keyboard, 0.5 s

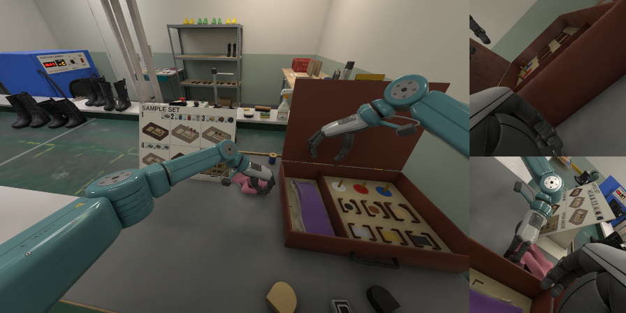R 288 297 397, 0 100 0, -92 0 40, 49, tips 15 15 124, 21 79 126, 4 79 125. L 108 458 389, 21 98 0, -98 21 1, 0, tips 15 -44 122, 21 -52 124, 4 -55 124. Base. Head 0 37. Camera 489, 0 60 80, 100 0 0

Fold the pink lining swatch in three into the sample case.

L> a7 r17 s17 j2
